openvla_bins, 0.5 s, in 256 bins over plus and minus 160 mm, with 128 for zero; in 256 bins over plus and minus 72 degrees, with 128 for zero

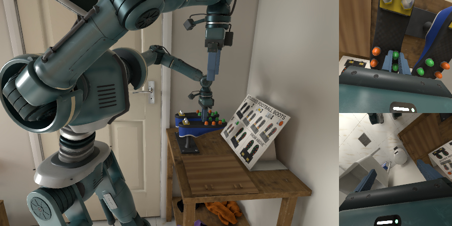R 127 -116 653, -2 95 32, 28 -30 91, 110. L 189 32 1232, -1 95 32, -11 -31 94, 17. Base. Camera 583, 2 -95 -32

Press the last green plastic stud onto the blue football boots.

128 128 128 128 128 128 255 128 127 128 128 128 128 64 128 128 128
